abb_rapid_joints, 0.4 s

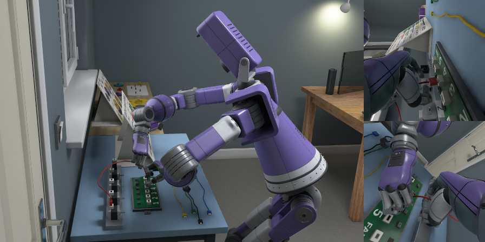R joints 103 15 -86 82 97 -55 -56, 497 113 111, 19 7 -98, -36 93 0, 0, tips 17 41 107, 19 51 108, 7 45 63, -10 43 56. L joints 94 52 -119 124 -41 -54 53, 477 104 55, 83 14 -54, -29 93 -21, 11, tips 18 -28 107, 18 -65 108, 6 -43 73, -10 -40 66. Torso joints 401. Base. Camera 0 1576 843, 20 -92 -32, -97 -22 3
T_ROB_R: MoveAbsJ [103.3,15.1,-86.1,81.7,97.2,-54.9,-55.7], vmax, fine, tool0;
T_ROB_R: g_MoveTo 0.0;
T_ROB_R: Set_thumb [17.1,41.3,107.0];
T_ROB_R: Set_index [19.2,51.0,108.0];
T_ROB_R: Set_middle [6.8,44.8,62.9];
T_ROB_R: Set_ring [-10.1,43.2,55.5];
T_ROB_L: MoveAbsJ [94.2,52.3,-118.9,123.7,-41.0,-54.3,53.0], vmax, fine, tool0;
T_ROB_L: g_MoveTo 10.6;
T_ROB_L: Set_thumb [17.6,-28.4,106.9];
T_ROB_L: Set_index [17.6,-65.1,107.8];
T_ROB_L: Set_middle [5.9,-43.0,73.4];
T_ROB_L: Set_ring [-9.7,-40.3,65.5];
Set_torso [400.8];
Set_base [0.0,0.0,0.0];

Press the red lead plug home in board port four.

T_ROB_R: Set_thumb [18.9,49.3,102.3];
T_ROB_R: Set_index [20.9,43.5,103.1];
T_ROB_R: Set_middle [6.8,44.5,63.0];
T_ROB_R: Set_ring [-10.0,43.0,55.6];
T_ROB_L: MoveAbsJ [93.8,53.3,-119.2,124.5,-41.9,-54.3,53.0], vmax, fine, tool0;
T_ROB_L: g_MoveTo 3.3;
T_ROB_L: Set_thumb [17.6,-33.4,105.9];
T_ROB_L: Set_index [17.6,-60.1,107.5];
T_ROB_L: Set_middle [5.8,-43.1,73.8];
T_ROB_L: Set_ring [-9.7,-40.7,65.4];
